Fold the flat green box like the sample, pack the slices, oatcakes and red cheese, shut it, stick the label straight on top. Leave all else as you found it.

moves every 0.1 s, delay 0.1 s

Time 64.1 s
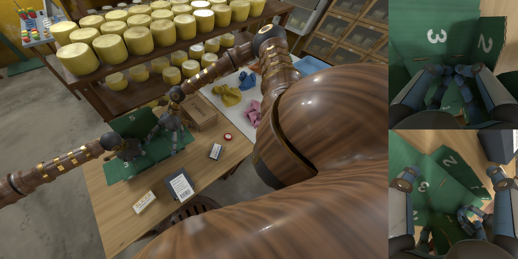C557 R460679349469587462419455462195t500390679i610500679m500610679r387500678e568561382 L416697338502597525403496524017t500519680i515500677m500483678r483500679e345603246

R502511495514499504500r505500502e471468502 Li515503507
R502510495512500504500r506500502e476477502
R502508496509500503500r507500503e491498501 Li516503507
R501505498506500502500e500505501 Li517503508
Rr507501503
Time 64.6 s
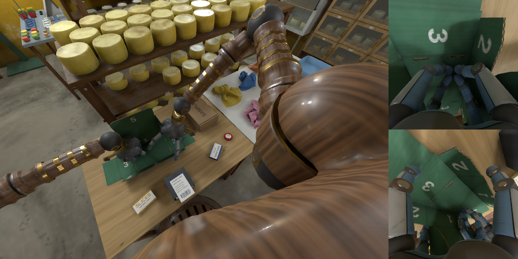C557 R461685347463591481422459453195t500390679i610500679m500610679r388499678e560549383 L416696338502597525403496525015t500518679i515500677m500483678r483500679e346603246

Rr507502503 Li518503508m499497502
Rr507502503
Rt500501500i499500500m500499500r506502502 Li519503508
R498500501t500507500i494500500m500493500r503501501e500503501
R498500502499500500500t500512500i489500500m500488500r502501501e502507500 Li520503509m499496502
R498501503499500501500i490500499r501501500e504507500
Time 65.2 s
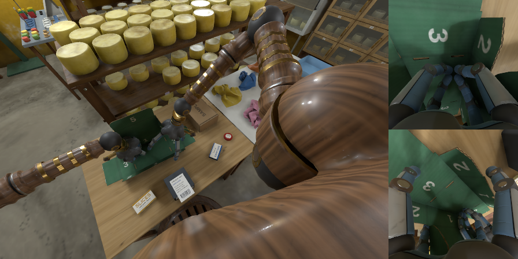C557 R461685348463591482422459452195t500393679i607500680m500607680r390499679e560550383 L416697338502597525403496525015t500518679i516500677m500483679r483500679e345603246

R498501504499499501500t500508499i503500499m500490499e505507500 Li520503509
R497501506498499501500t500505500m500492499e506508500 Li521503509
R497501506497500502500t500505499m500497499e507512499
R496500506497500503500t500503500i497500501m500499500r502500501e511512499
R496500506497500503500t500502502i481500504m500487502r516500505e512517498 Li522504509
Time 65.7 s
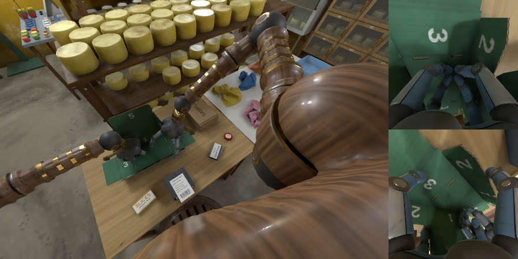C557 R460684350460589478424455454166t500407679i608500678m500592679r390500678e565554383 L416696338503597525403496524016t500518679i516499678m500482679r483500679e345603246

R496501507497500503500t500513503i462500505m500468501r535500507e514518498 Lm500498501e502503501
R496501508497500504500t500526502i446499502m500452496r553500505e512516498
R497501507497500504500t500526501i454500500m500460495r547500502e510514498 Li523504509m500498500
R498502504498500503500t500522497i461499492m500470491r542500493 Lm500500499
R499504499t500479497i527500495m500541502r487499493 Li523504509
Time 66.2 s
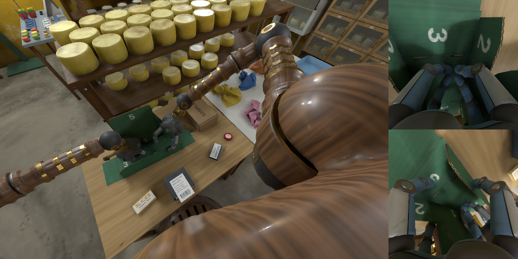C557 R457684354454585473427447457099t500431681i566500683m500549677r422501685e571560382 L416695338502597525403496524017t500517679i516500678m499481680r483500679e345602247

R499507496499500500500t500473498i540499495r481499492 Li524504509m501501500
R500506497i544499494r478499492 Lt500501500m501501500
Rt500487499i526499493r488499496
R501504499t500486499r497500499 Li525504510
Rt500483498i503499499r503500502 Lm500501500
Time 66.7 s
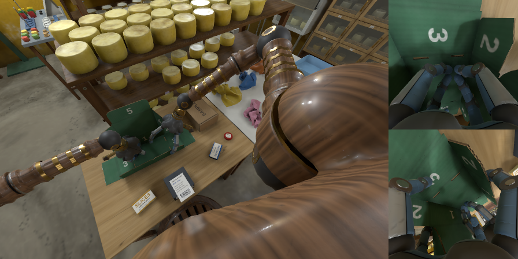C557 R457685355453584473428446457148t500421680i603500675m500588679r404500676e572562382 L416695339503597525403496524017t500518679i516500678m500481679r483499679e345602247

Rt500481498i497500502r506501503
Rt500480498i493500503r507501503 Li526504510
Rt500478498i489500504r508501503
Rt500487499i488501504m500497500r509501502
Rt500497500i480501505m500489501r516501502 Li527505510
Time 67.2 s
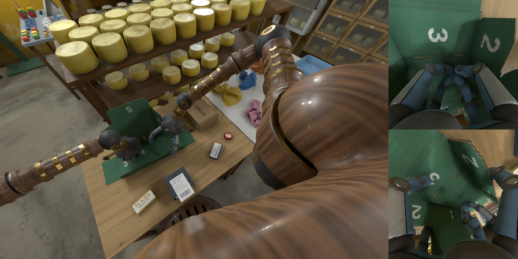C557 R456685355453584473428446457152t500418679i602499676m500590679r405499678e571562382 L416695339503597525403496524016t500518679i516500678m500482679r483499679e345602247

R502505499t500506501i473501505m500479501r524501502
Rt500509501i471500503m500477500r526500501
Rt500503501i482499502m500489500r515499501 Li528505510
Ri493499500m500501500r508498500
Rt500486499i510499498m500520499r491498499
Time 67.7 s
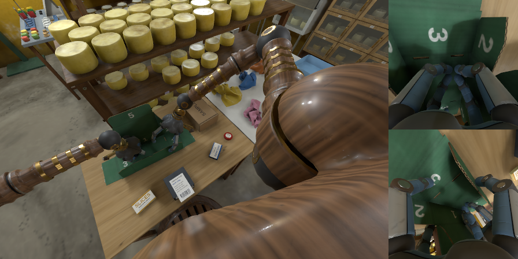C557 R457685355453584473428446457122t500426680i578501681m500567680r420502680e572562381 L416695338503597525403496524016t500518679i517500678m500482679r483499679e345602247

Rt500480498i515498497m500522499r487497498 Li528504510
Rt500477498i515498497r486498498
Rt500477497i509499498 Li529504510
Rt500476497
Rt500475497i499501501r501501501
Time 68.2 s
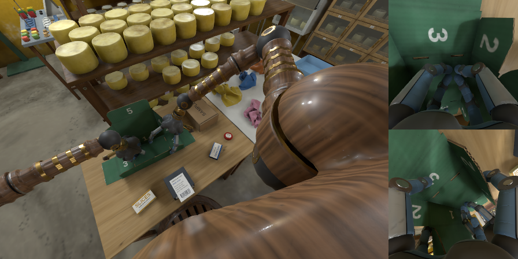C557 R456685354453584473428446457150t500420679i596499677m500590679r405499678e572562382 L416695339503597525403496524016t500518679i517500678m500482679r483499679e345602247

Rt500474496i497501501r503501501 Li530505510
Rt500473496i495501502r505501501
Rt500484499i496501502m500498500r502501501 L499506499
R503506500t500495501i489501503m500493501r509501502 L499497499501497499500
R503507500t500511501i469501503m500474501r528501502 L498486498501494496500i530505510
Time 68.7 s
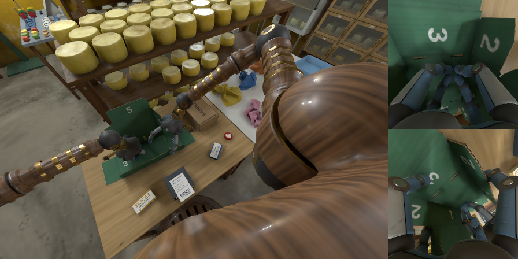C557 R456684354454584473428446457154t500416679i597499678m500590679r405499678e571562382 L416695339503597525403496524016t500518679i517500678m500482679r483499679e345602247

Rt500523499i451500499m500457497r547500499 L493479492500489492500
R500505498t500526497i449499495m500455493r550499495 L488477487500484488500i512501503
Rt500487499i510499498m500519499r493499498 L482478482499480484500i483497495
Ri524498498r484498498 L477481478497477481500i475496491r499502500
Ri532498498r476498498 L478485480496478482500i475495491
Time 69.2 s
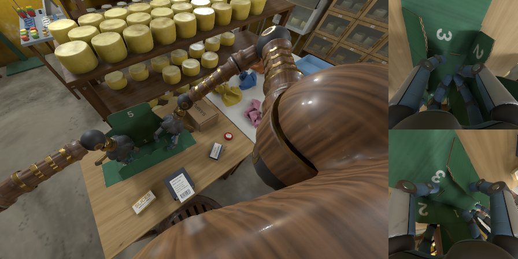C557 R457686354453584473428446457092t500438678i562501679m500550677r432502680e572563381 L411684333514595526401514500016t500518679i541504687m500482679r484499679e341604230

Rt500485500i520498497r488499499 L488493489497488490500i487498494
Rt500486500r497500500 Li495499498
Rt500485500i502498499r502501501
R501500500t500483500i496498501r504501501 L501499500500500500500
R501500500t500481499i493498501r505501500
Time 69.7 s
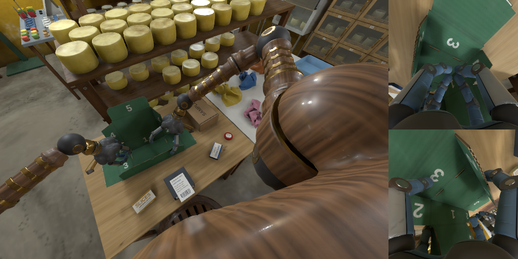C557 R457685354454584472428446457142t500423679i599500676m500585679r410500678e572563382 L406681329524593526407530480016t500518679i518500679m500482679r483500679e341606218

Rt500482498i490500502r505501500
Rt500482498i488501502
Rt500482498i488502502r505501501
Rt500482498i488502502r505502501
R502504500t500481498i488503502 L498499498499497498500
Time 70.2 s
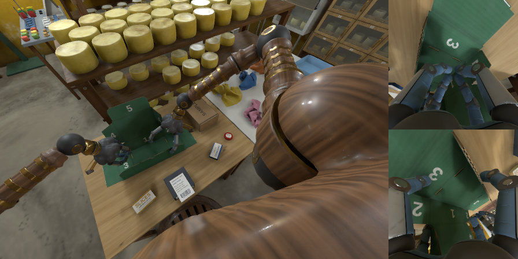C557 R457684354454584472428446457148t500418679i592498678m500585679r412499678e572562382 L406680329525593527407530480016t500518679i518500679m500482679r483500679e341606218

R504507500r505503501 L481495489494484486500
R505510500t500480498i490503501 L463491481489470475500
R504510499r505502500 L458492485487470474500
Rt500476497i492501500r506500500 L462498496486476477500
Rt500475497 L465503508485481479500
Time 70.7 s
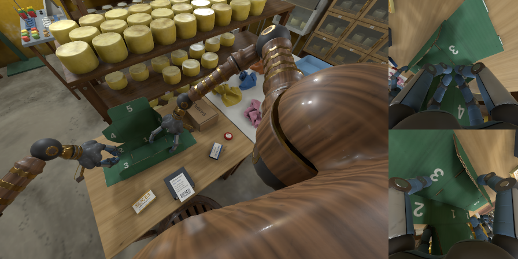C557 R457685355454585473427447456146t500420679i585501679m500585679r413501679e572562382 L393677324542587525432549446016t500518679i517500679m500482679r483500679e343611204

R504509500t500474496 L467506517485483481500e501504524
Rt500473496 L474508526485486484500e500501539
Rt500472496i495500501 L481509533486489487500e502500549
Rt500470496i496500501 L492511535489491490500e505502549
Rt500469495r506499501 L501513532492494493500e508503543
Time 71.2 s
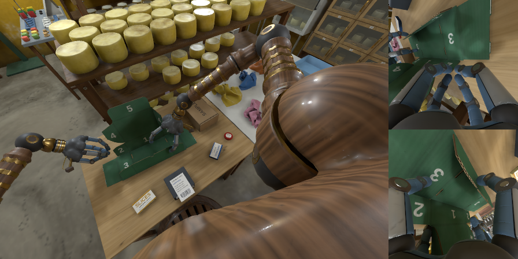C557 R457685355454585473427447457146t500420679i584500679m500585679r414501679e572561382 L377681336565574518473544415016t500518679i517500679m500482679r483500679e345614224

Rt500468495 L508515521496496496500
Rt500467495i497500501 L513514509499497498500
Rt500467494 L515513494502497499500
Rt500466494 L515510482505496499500
Ri497501500 L517506475509494499500e509523451
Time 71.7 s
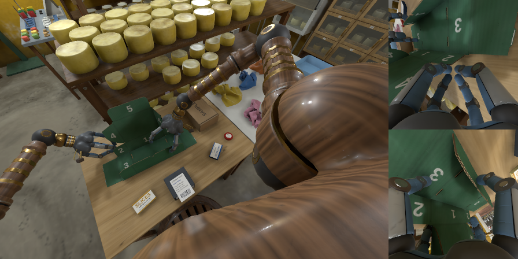C557 R457685354454585473427447457147t500419679i585500679m500585679r414500679e571561382 L381688342569570518481542411016t500518679i517500679m500482679r483500679e349619228

Rt500466493 L520502475512491500500e513525441
Rt500466493r497500499 L525500480513489503500i502502501e519526439
Rt500465493r496500499 L528496486513488506500i502502501e522523445
Ri497501500r496500499 L527494493511488511500i502502501e512506457
L525494497508489516500e493484472
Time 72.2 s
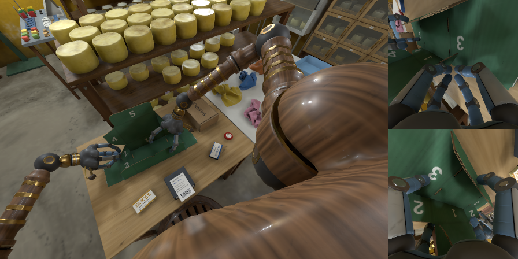C557 R457685355455585473427448456151t500415678i585500679m500585679r417500679e571561383 L392689332561565545495560420016t500518679i517500679m500482679r482500679e357631198

L522494498505490517500i502501501e485477486
Rr499500500 L520496500502492516500e489486498
Rt500469494 L518497502500493515500e498500507
L517498503499492515500e509515510
L518498506498489516500i502499500e520529516
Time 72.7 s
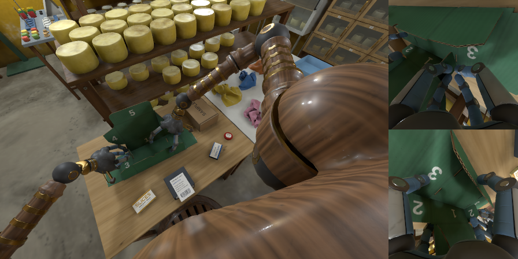C557 R457685355455585473427448456151t500415678i586500679m500585679r415500679e571561383 L403687332531575559490564424016t500518679i518501679m500482679r482500679e353626191

Ri497500500 L520498511497486516500i501499500e528538528
L520499518497483513500i499499499
Rt500471495 L519500524498480508500m502498500
L514502523498483503500i499500500m502497501
L508503519499489501500
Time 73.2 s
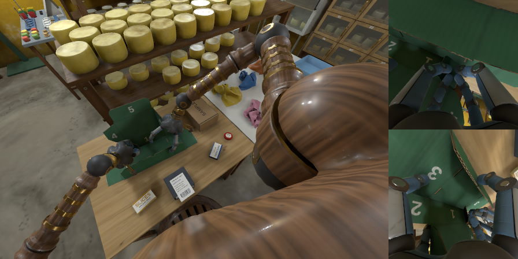C557 R457685355455586474427448456151t500414678i586500679m500585679r414500679e570561383 L411686339496580560497560420014t500518679i518500679m499484678r482500679e369645205

Rt500471495 L502498506500495500500
Rt500472495 L497492491500500498500m501497502
L494485481499504497500m500497501
Rr502500501 L494480477498506496500
Rt500473495 L496474476495504493500m499498501
